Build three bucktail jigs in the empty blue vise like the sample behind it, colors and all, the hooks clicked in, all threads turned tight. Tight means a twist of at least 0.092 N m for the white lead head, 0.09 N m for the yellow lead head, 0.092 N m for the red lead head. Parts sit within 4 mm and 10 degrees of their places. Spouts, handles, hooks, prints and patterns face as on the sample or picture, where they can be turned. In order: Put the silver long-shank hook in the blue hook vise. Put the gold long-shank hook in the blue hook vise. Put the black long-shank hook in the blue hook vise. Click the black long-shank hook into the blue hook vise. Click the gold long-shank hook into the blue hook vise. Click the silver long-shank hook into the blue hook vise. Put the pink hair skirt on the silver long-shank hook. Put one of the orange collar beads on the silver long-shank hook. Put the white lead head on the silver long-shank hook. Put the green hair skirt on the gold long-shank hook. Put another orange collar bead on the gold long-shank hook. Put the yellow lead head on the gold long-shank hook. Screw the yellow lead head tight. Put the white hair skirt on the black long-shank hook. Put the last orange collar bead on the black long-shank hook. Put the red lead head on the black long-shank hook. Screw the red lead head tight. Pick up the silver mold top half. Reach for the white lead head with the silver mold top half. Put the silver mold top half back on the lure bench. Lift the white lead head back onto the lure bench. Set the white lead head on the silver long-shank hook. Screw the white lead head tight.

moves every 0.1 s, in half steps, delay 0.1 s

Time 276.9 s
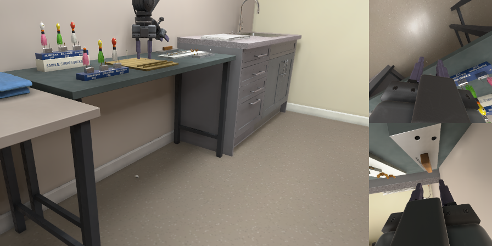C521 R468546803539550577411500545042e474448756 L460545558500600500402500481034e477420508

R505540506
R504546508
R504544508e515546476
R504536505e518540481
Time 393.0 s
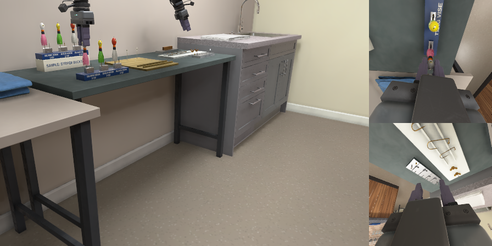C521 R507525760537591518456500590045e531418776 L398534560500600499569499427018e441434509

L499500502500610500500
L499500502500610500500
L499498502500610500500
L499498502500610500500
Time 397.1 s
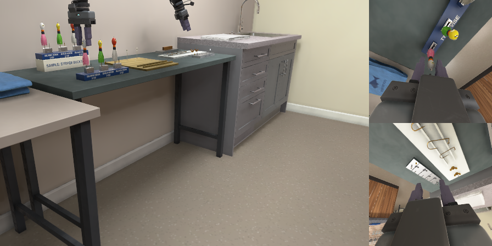C521 R507525760537591518456500590045e531418776 L398533560501600500599500487030e441435509

L500500500500390500500
L500500500500390500500
L500500500500390500500
L500500500500390500500
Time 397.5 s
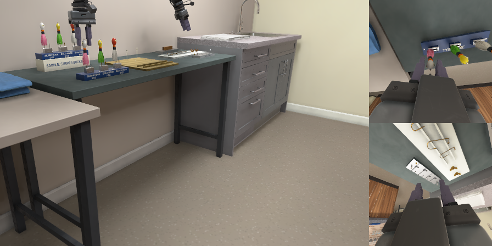C521 R507525760537591518456500590045e531418776 L398533560500600501576500565030e442436509

L500500500500390500500
L501500503500390500500
L499500502500390500500
L500500500500390500500
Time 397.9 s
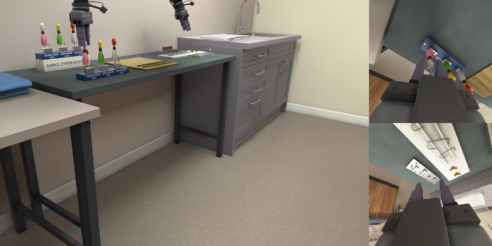C521 R507525760537591518456500590045e531418776 L398533560500600500502500600030e443437509

L500500500500398500500
L501500498500436500500
L500500500
hold
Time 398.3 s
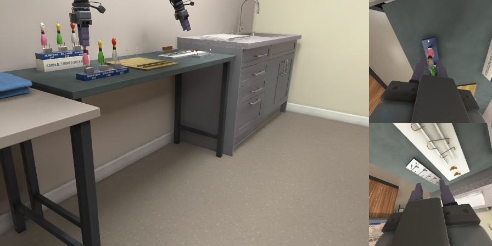C521 R507525760537591518456500590045e531418776 L398533560499600500446500584030e444439509

L500500500500500500470
L500500500
hold
hold
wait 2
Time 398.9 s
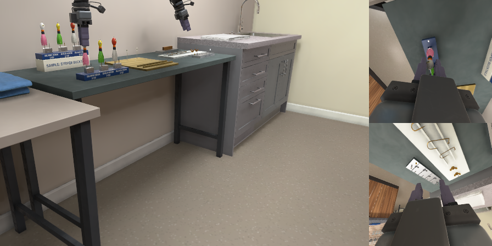C521 R507525760537591518456500590045e531418776 L398533560500600500445500584019e444439509

L499500502501508498500
L499500502501546498500
L499500502500588500500
L499500502500606500500
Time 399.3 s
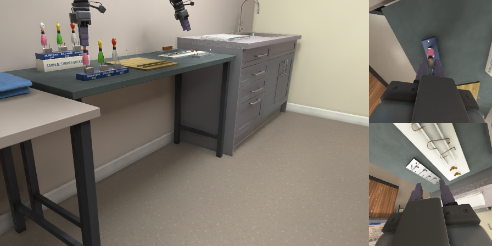C521 R507525760537591518456500590045e531418776 L398533560500600500459500591018e443439509

L499500502500610500500
L499500502500612500500
L499500502500612500500
L499500502500610500500
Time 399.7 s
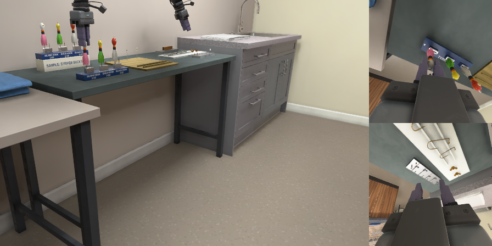C521 R507525760537591518456500590045e531418776 L398533560500600500538500592018e443437509

L499500502500610500500
L499500502500610500500
L499500502500610500500
L499500502500610500500
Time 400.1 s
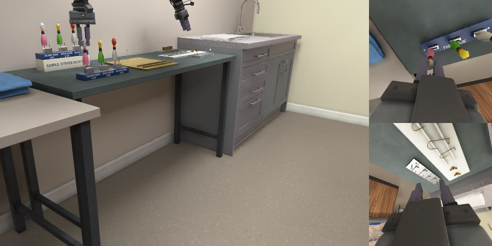C521 R507525760537591518456500590045e531418776 L398534560500600500594500533018e442435509

L499500502500610500500
L499500502500610500500
L499500502500610500500
L499500502500610500500
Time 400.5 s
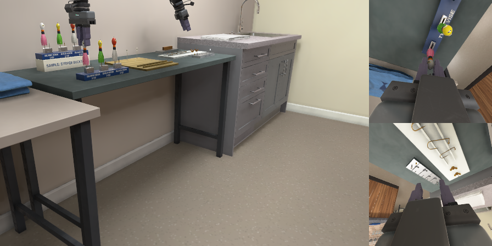C521 R507525760537591518456500590045e531418776 L398534560501600500588499452018e441435509

L499500502500610500500
L499500502500610500500
L499500502500610500500
L499498502500610500500
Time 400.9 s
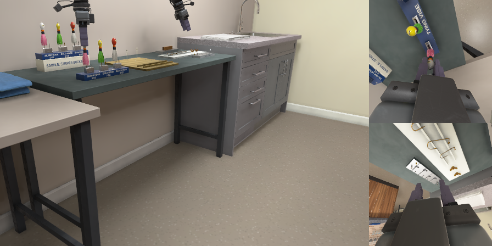C521 R507525760537591518456500590045e531418776 L398534560500600499523499403018e440434509

L499498502500610500500
L497498501500610500500
L497498501500610500500
L499498502500610500500
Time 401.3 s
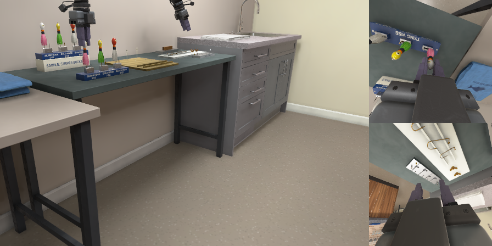C521 R507525760537591518456500590045e531418776 L398534560500600499444499417018e440433509

L499498502502612501500
L499498502500612500500
L498498504500610500500
L499498502500610500500
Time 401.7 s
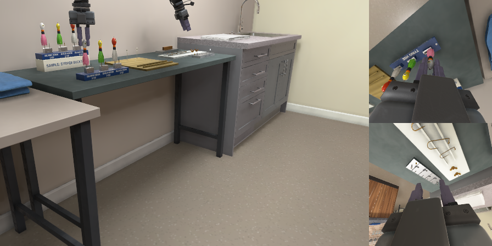C521 R507525760537591518456500590045e531418776 L398534560500600499401500487018e440432509

L499498502500602500500
L499498502500564500500
L499498502500524500500
hold
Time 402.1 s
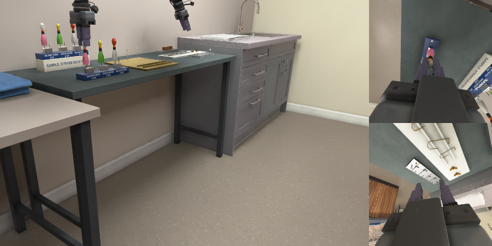C521 R507525760537591518456500590045e531418776 L398534560500600500415500552018e439431509

hold
L499498502500500500514
hold
hold
hold
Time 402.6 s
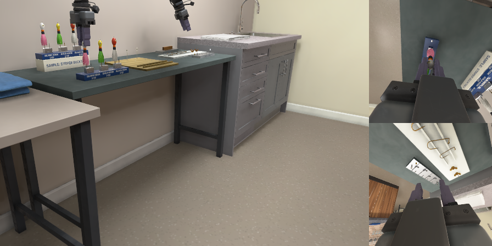C521 R507525760537591518456500590045e531418776 L398534560500600500416500554019e439431509

L500500500
hold
hold
L500500500
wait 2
L500492500
L500478500
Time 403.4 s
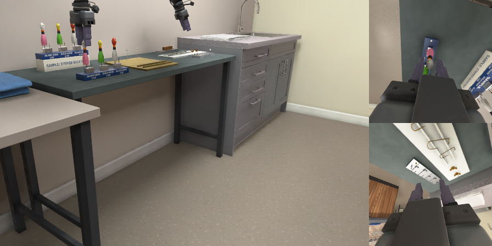C521 R507525760537591518456500590045e531418776 L398533560500600500416500554032e439431509

L500458500
L498444499500500500538
L498438499
L500438500
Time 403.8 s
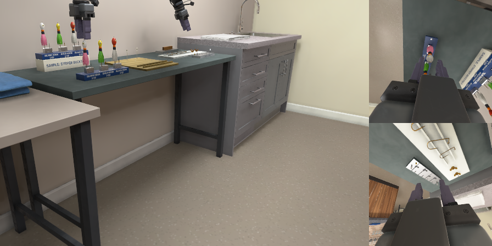C521 R507525760537591518456500590045e531418776 L398525560499600500416500554032e440426508

L502454501
L500472500
hold
L500498500
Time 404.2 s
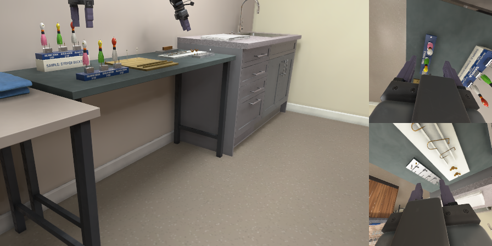C521 R507525760537591518456500590045e531418776 L398515560499600500416499554070e440421506

hold
hold
hold
hold
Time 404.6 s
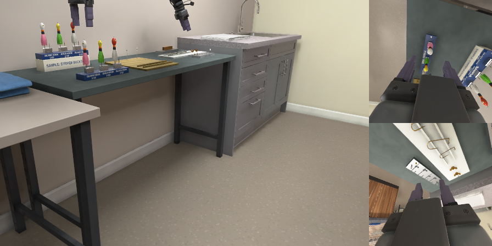C521 R507525760537591518456500590045e531418776 L398515560500600500416500554070e440421507

hold
hold
hold
hold
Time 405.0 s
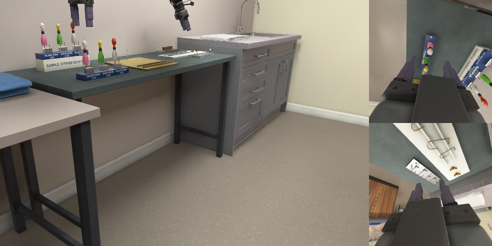C521 R507525760537591518456500590045e531418776 L398515560500600500416500554070e440421507

done
